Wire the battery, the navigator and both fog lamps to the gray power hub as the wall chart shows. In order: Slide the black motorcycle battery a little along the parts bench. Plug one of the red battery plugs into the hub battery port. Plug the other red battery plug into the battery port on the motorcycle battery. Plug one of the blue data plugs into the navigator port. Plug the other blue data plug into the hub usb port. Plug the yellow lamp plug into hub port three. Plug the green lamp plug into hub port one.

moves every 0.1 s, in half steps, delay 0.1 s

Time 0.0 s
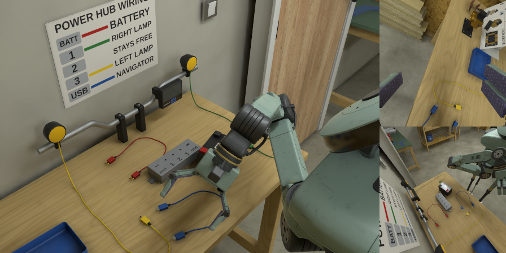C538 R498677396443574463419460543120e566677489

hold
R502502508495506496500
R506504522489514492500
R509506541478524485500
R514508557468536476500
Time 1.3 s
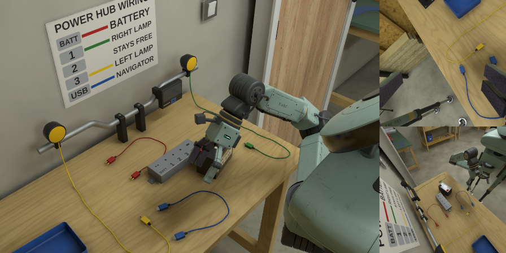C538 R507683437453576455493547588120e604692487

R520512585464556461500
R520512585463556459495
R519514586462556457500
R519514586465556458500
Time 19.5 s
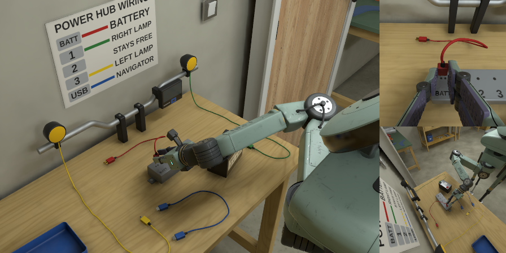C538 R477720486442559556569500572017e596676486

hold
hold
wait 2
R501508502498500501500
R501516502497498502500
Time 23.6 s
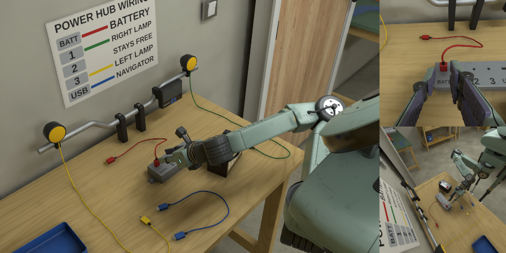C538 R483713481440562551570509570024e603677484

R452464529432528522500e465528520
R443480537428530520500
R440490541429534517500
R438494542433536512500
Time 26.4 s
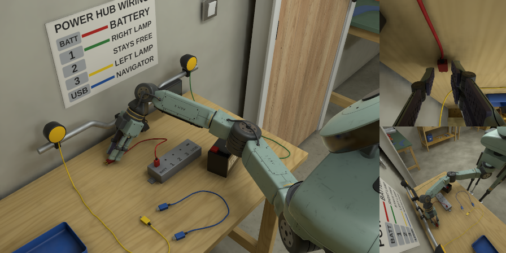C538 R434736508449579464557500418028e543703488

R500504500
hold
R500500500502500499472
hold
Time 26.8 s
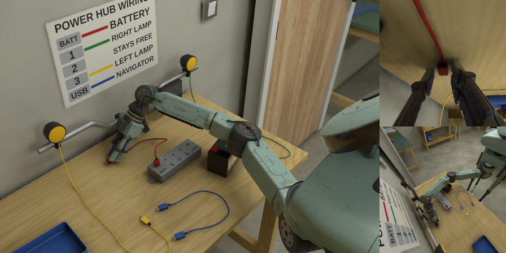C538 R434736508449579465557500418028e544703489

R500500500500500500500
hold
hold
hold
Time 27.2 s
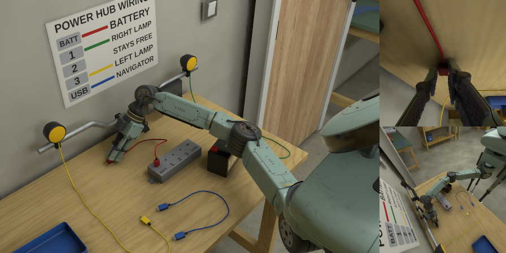C538 R434736508450579465557500418018e544703489

hold
hold
hold
hold
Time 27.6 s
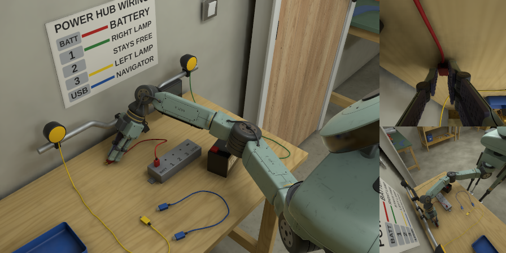C538 R434736508450579465557500418017e544703489

R500482500
R502462499501500502500
R511440499507502505500
R523424501516506507500e551470513
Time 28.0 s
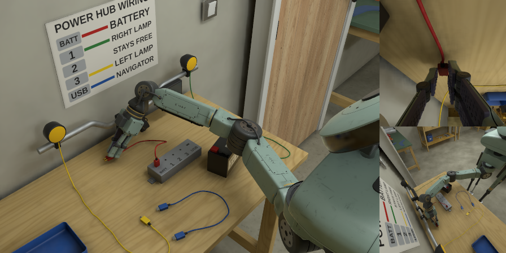C538 R435729508448579467557503418017e546700489

R541414500530508513500e586468518
R558418497542508518500
R573422496550504520500
R583432492551496517500
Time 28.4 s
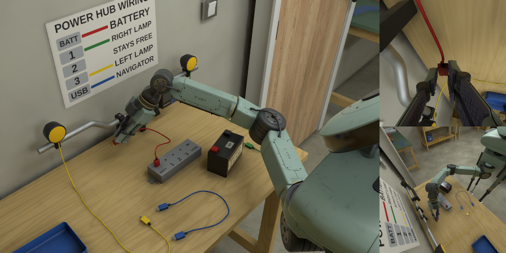C538 R447711508437577494550534420017e569692493

R591448490554484511500
R595462490555476504500
R602472489555468499500
R603478488555464496500
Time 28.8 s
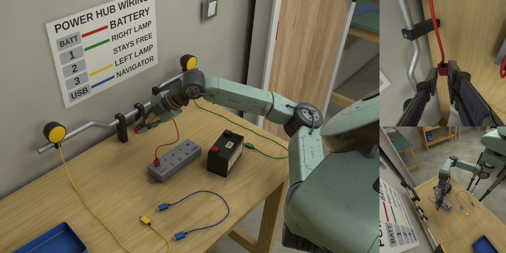C538 R465702506432572514555563445017e588688491

R604484490555462492500
R604490490555460487500
R607494490556456485500
R604494490554456486500
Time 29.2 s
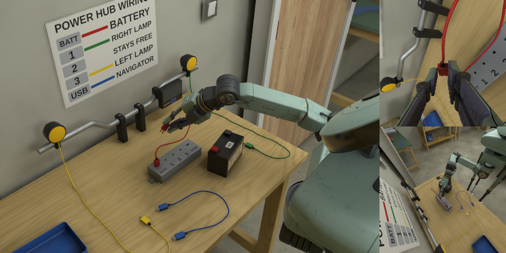C538 R491698503430567525569572500017e617692481

R606496489555456483500
R607498490555458480500
R604498490553458480500
R607498490554456479500
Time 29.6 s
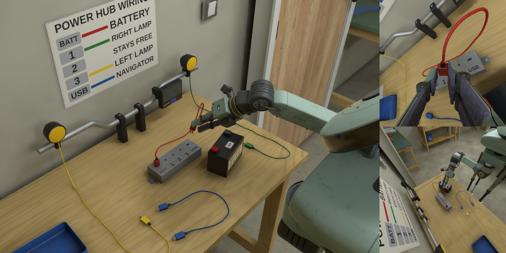C538 R514697501430564531569552550017e636701468

R607500490554458479500
R603504491552460478500
R583522492544466480500
R558542497533474486500
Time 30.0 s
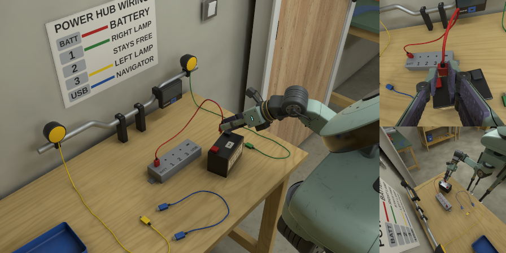C538 R536699499430561536556516581017e647715453

R529546502517486493500
R506536503
R498520501
hold
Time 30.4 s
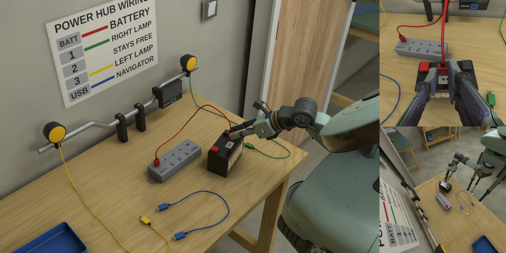C538 R539706499429561536551508586017e649723449

R500502500
hold
R500500500
hold
R502504499
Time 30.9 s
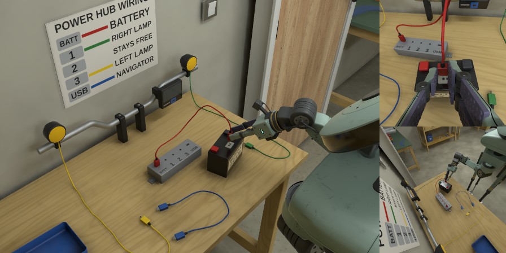C538 R539707499429561536551508586017e649724449

R503514501503498501500
R504518503504498503500
R503516501
R502514499
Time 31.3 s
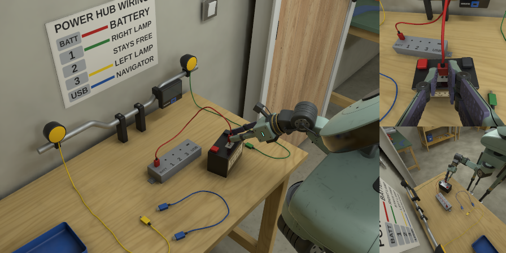C538 R540710499428560536550508586017e649728446

R500514500
R500516500499500498500
R500520500498500497500
R498522501497500495500
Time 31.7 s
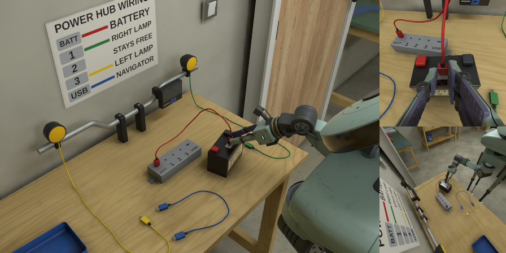C538 R540712499428559537550507586017e649730445

R498524501496500493500
R498526501
hold
R497524502493500492500
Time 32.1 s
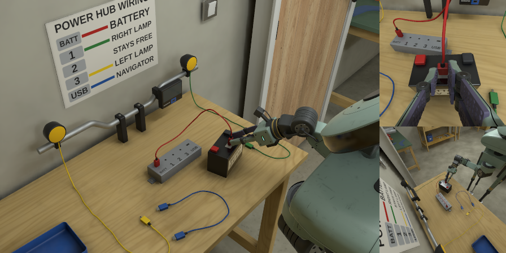C538 R540713499428559537550507586017e649731444

hold
hold
R498518501496500493500
R498512501498500497500
R500506500499500498500
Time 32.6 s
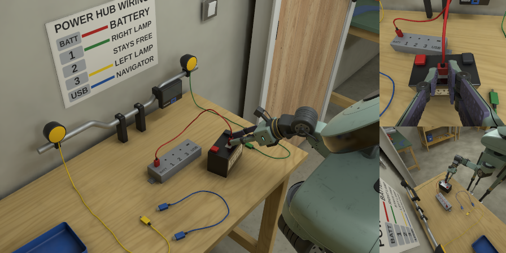C538 R540713499428559537550507586017e649731445

R500500500500500500510
R500500500500500500507
hold
hold
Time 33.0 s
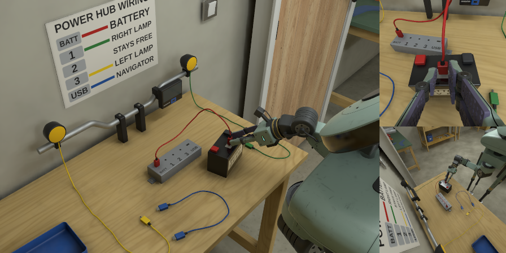C538 R540713499428558537550507586024e649732444

hold
hold
hold
R500496500
R500494500500500500476
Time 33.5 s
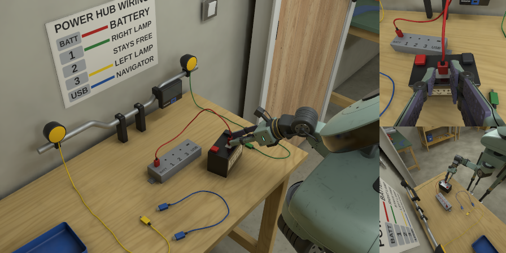C538 R540712499428559537550507586024e649731444

R500496500
hold
hold
hold
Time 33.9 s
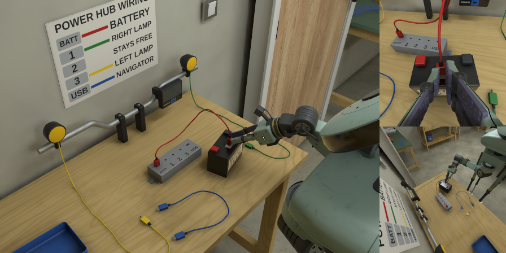C538 R540712499428559537550507586000e649731445

hold
hold
hold
hold
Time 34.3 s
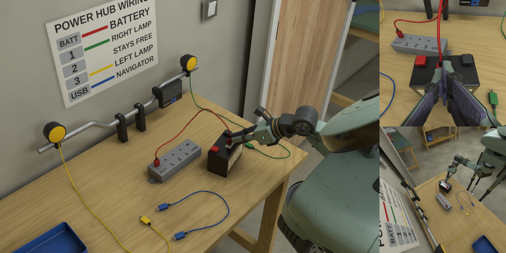C538 R540712499428559537550507586000e649731445

R500484500500500500517
R500468500500500500532
R500464500
R500470500
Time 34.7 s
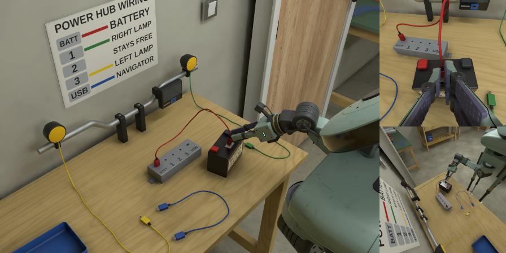C538 R540706499428559537550507586013e649726447

R500482500
R500494500
hold
hold
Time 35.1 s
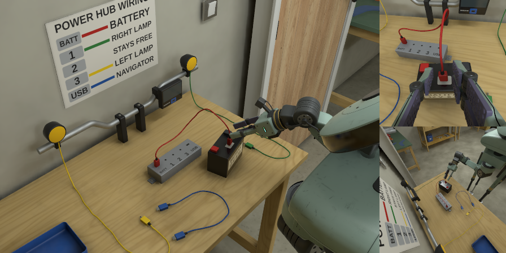C538 R540704499428559537550507586032e649724448

R500504500502500495500
R498508501501502490500
R496512500502502487500
R496514500501500486497
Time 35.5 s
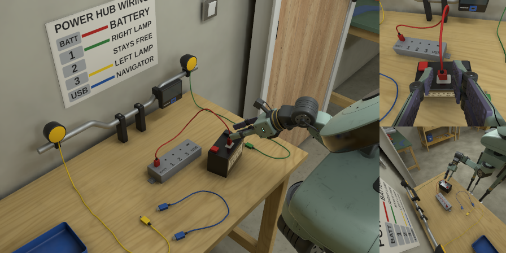C538 R540705499431562538551504586032e649722448

R496514500501500486500
R497514499503502485497
R495514498503500485500
R496514500501500486500
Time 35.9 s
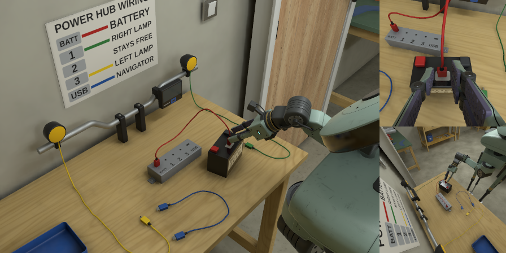C538 R539709499440569539551496586028e648714452

R497516502
R497516502
R498510501499500498497
hold
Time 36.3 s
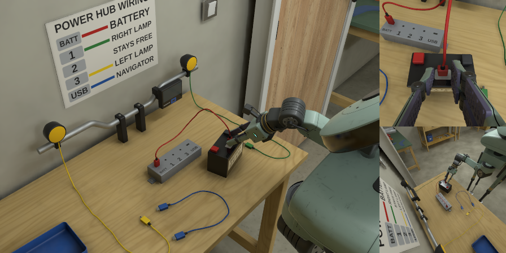C538 R538712499443572539551494586025e648713453

R500500500500500500500
R500500500500500500474
hold
hold
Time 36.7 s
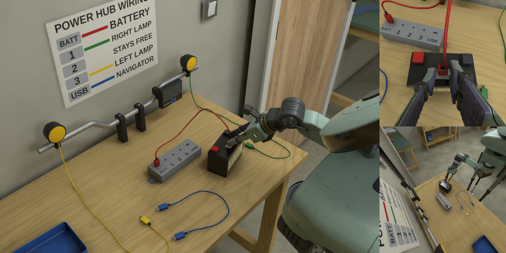C538 R538712499443572539551494586019e648713453

hold
hold
hold
hold
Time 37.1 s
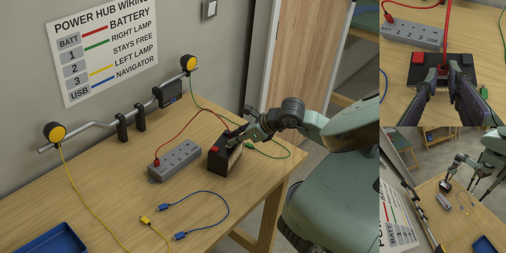C538 R538712499443572539551494586017e648713453

hold
R500494500
R500488500
R501486502497500504500
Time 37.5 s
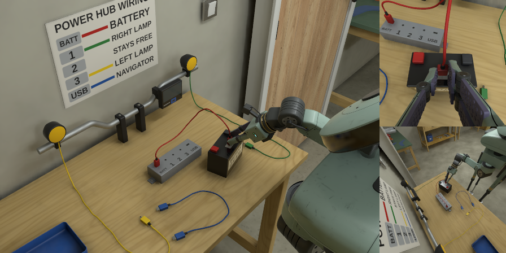C538 R538711500443572539551494586017e648712453

R503488501495500507500
R503494501493500508500
R501496502494500506500
R501496502
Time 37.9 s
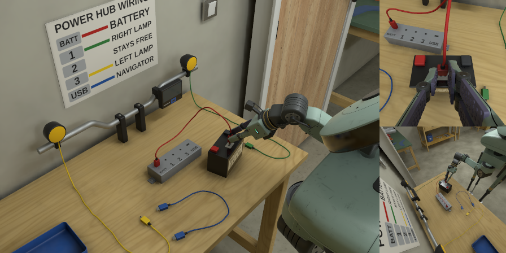C538 R539709500440571536551499586017e648713453

hold
R500500500
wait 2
R500506500
R500512500499500503500
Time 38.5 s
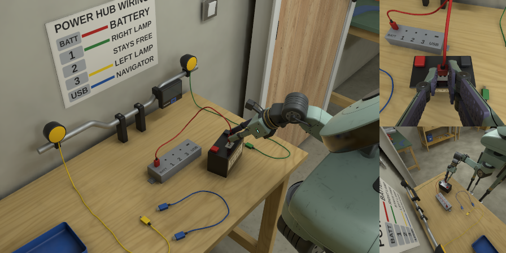C538 R539709500439571536551500586017e648714453

R500512500
R500512500
R500514500499500498500
R500518500498500497500
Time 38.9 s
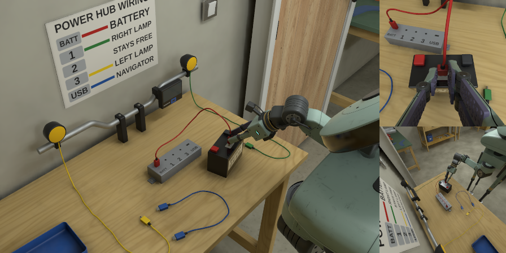C538 R539711500438570536551501586017e648717452

R500520500497500495500
R500522500497500495500
R498526501494500494500
R498522501
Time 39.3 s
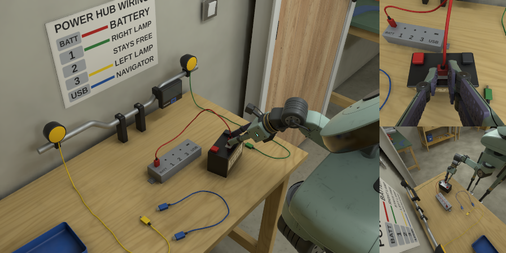C538 R539713500439571536551501586017e648717452

R498522501496500493500
hold
hold
R498516501497500495500
R500510500498500497500
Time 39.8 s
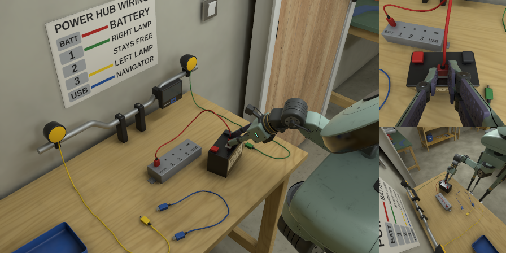C538 R539713500439571536551501586017e648717452

R500504500499500498500
R500498500500500500500
hold
hold
R500498500500500500510
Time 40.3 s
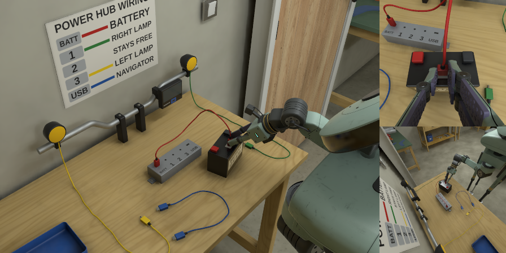C538 R539713500439571536551501586017e648717452

R500498500500500500507
hold
hold
R505494497
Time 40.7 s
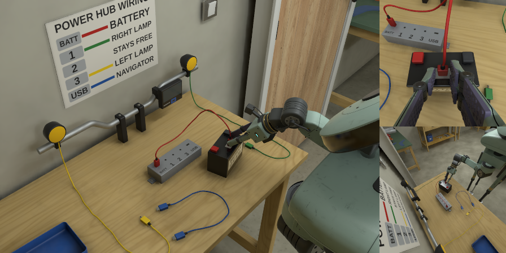C538 R539713500439571536551501586024e648717452

R514484492
R525470484
R539456476
R534450467499494498500
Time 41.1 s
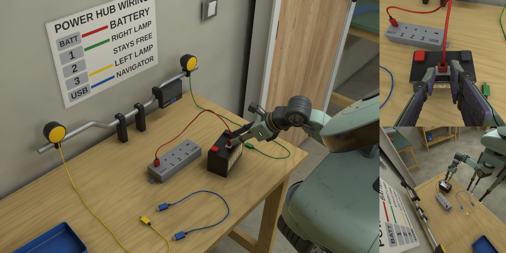C538 R543708497439571536551500586024e651715448

R511456455500486496500
R478474448500476491500
R441500448499468489500
R417518450497462490500
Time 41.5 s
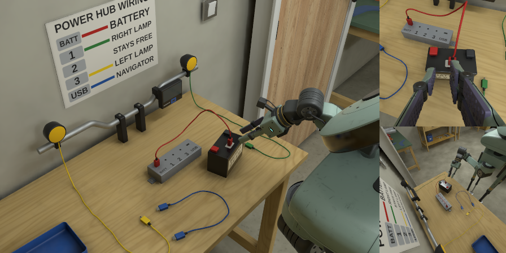C538 R543700487438573528540498592024e649708452

R411526452497460490500
R413524452498462492500
R413522451499462494500
R412522453500462496503
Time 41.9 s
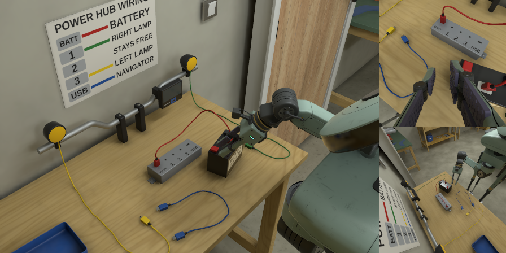C538 R523705476438578509511498599024e636704468

R413524452498462497500
R413524452497462499504
R413522452498462501500
R413524452498460501500
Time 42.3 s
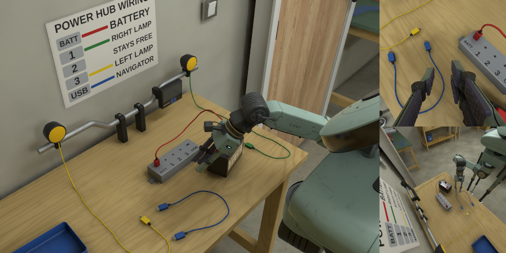C538 R506710467440580492486499599029e623703478

R416530453498462501500
R430540461499470503503
R454554475499482503500
R473554485499490503500
